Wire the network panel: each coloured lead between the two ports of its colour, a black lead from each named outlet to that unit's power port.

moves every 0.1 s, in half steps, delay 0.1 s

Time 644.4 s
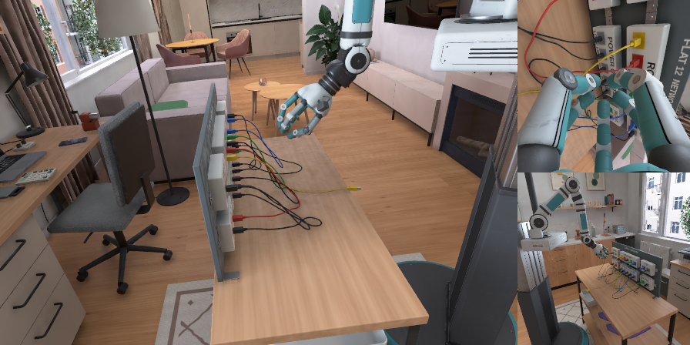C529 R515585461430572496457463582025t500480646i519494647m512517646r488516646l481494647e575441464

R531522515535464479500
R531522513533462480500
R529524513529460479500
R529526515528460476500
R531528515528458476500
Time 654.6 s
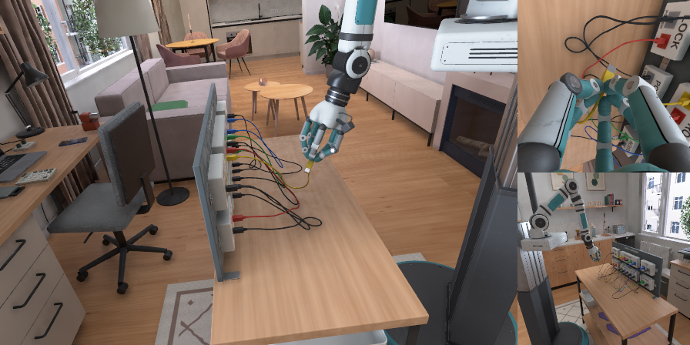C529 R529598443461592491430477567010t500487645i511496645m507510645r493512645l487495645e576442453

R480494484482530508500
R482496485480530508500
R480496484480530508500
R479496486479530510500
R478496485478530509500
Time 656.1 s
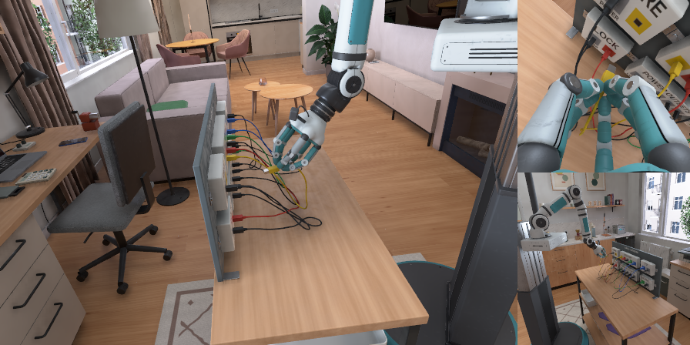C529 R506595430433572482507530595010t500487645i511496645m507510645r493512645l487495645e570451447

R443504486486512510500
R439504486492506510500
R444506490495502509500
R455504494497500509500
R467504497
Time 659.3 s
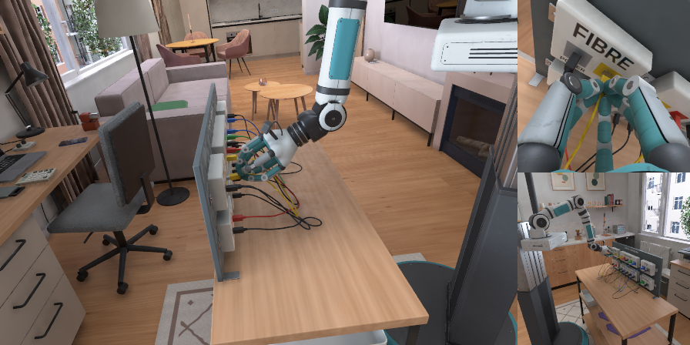C529 R482595425412546492507531595010t500487645i511496645m507510645r493512645l487495646e563468440

R494500498
R491498501
R489498500
R487498500
R487500500
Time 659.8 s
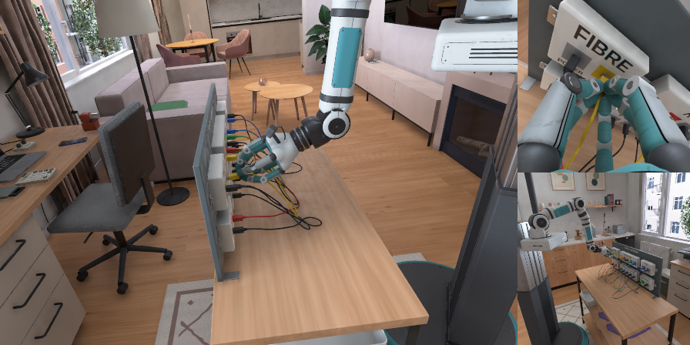C529 R481595425409541494506528596010t500487645i511496645m507510645r493512645l487495646e562472437

R487498502
R483496500
R480496501
R478494501
R475494499
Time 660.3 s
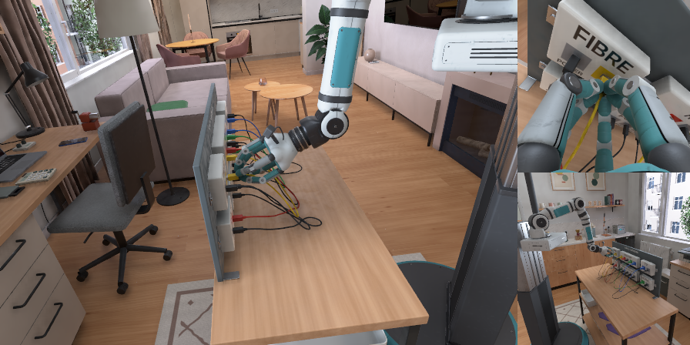C529 R481595425409542494506528596010t500487645i511496645m507510645r492513645l487495645e562472438

R473494499
hold
Rt500501500
hold
Rm500499499
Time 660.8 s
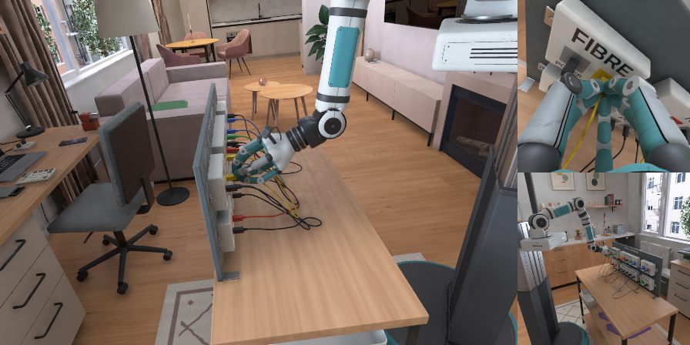C529 R479595425410543494507528596011t500487645i511496645m506510645r491513646l486496646e562472438

hold
R487494502
R490496503
R495496502
R499496502
R504498501
R508498503
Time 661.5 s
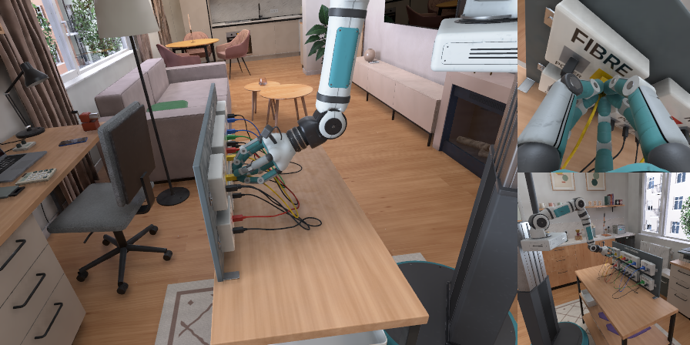C529 R479595425409542494506528596010t500487645i511497645m506510645r492513646l485495646e562472438

R509496503t500499500i501500500m501501500r500498499l502501499
R508494501t500495501i505498501m503504501r497502501l496500500
R508492501t500493501i508497501m505506501r496505501l493499500
R508492501t500494501i508498501l493498501
R512486502m503504501
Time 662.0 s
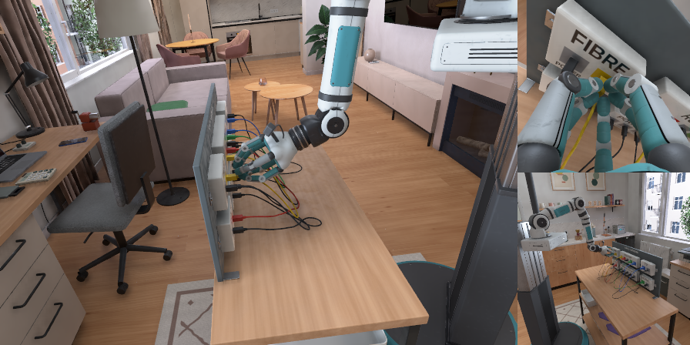C529 R480594425409541494506529596014t500485646i513496646m508512645r491512646l486496646e562471438

R518480502l498499501
R529474502t500499500
R541470504
R552472504
R558476504
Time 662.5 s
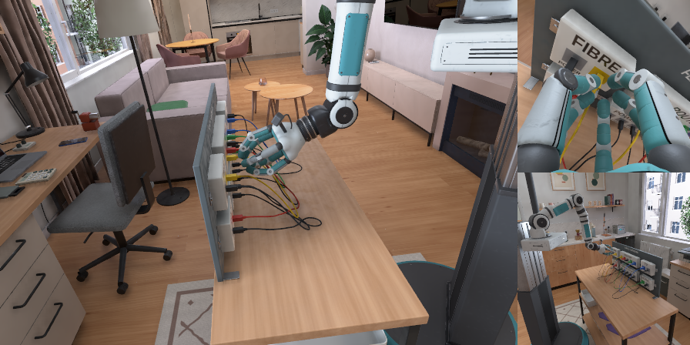C529 R485589425409541494506529596024t500480647i520494646m512516646r488516646l480494647e565464437

R554482505
R543488505
R525494503
hold
hold
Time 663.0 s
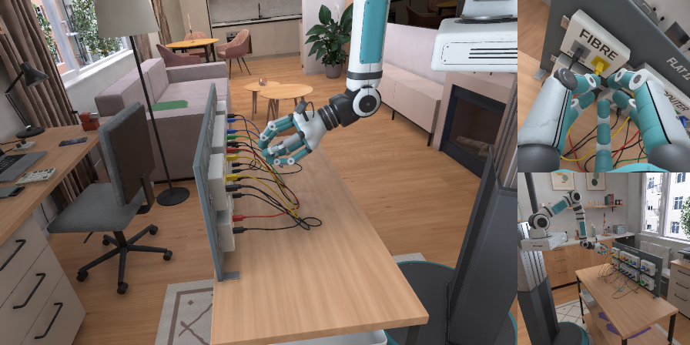C529 R498583426409541494506529596024t500479647i520494646m512516646r488516646l480494647e569458436

R504502501
hold
R516498502t500496500i503498500m502503500r498504500l497499500
R537492503t500493500i506497500m504506500r495506500l493498500
R560486505t500490500i509497500m506508500r494509500l490497500
R578480507t500489500i511497500m507509500r493509500l489496500
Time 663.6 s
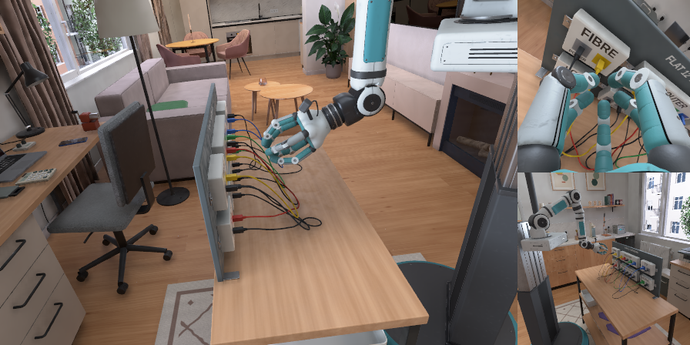C529 R502582427409541494506529596030t500476647i522493646m513519646r487519646l478493647e570457435

R585472507i509497500m506508500r494508500l491497500
R581468506t500495500
R569468504
R544478503
R516492502
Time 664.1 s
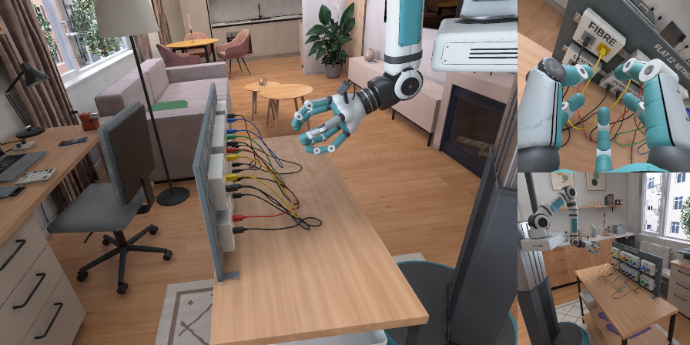C529 R522575428409541494506529596054t500465647i533489646m521528646r479529646l467489647e578449431

R502500501
hold
hold
hold
hold
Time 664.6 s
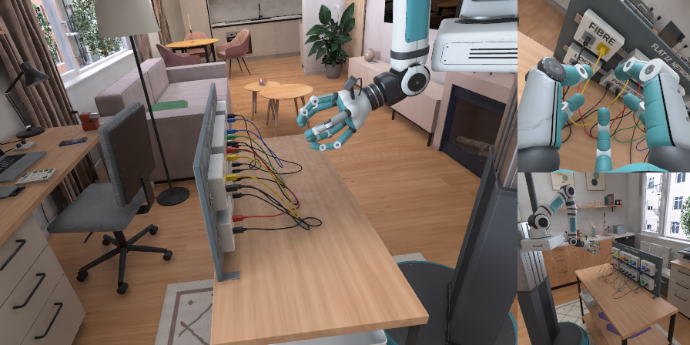C529 R524573428409541494506529596055t500465647i533489646m521529646r479529646l466489647e579447430

hold
hold
hold
hold
hold
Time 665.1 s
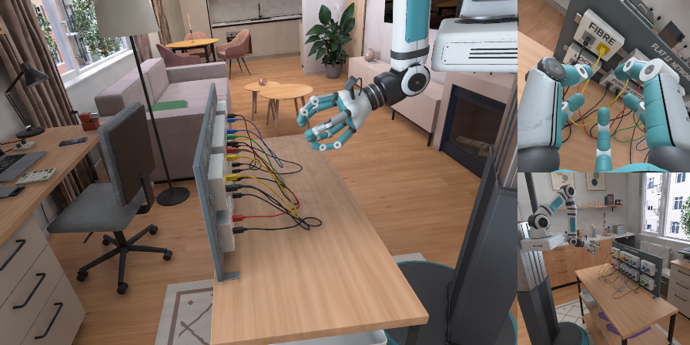C529 R524573428409541494506529596055t500465647i533489646m521529646r479529646l466489647e579447430

done
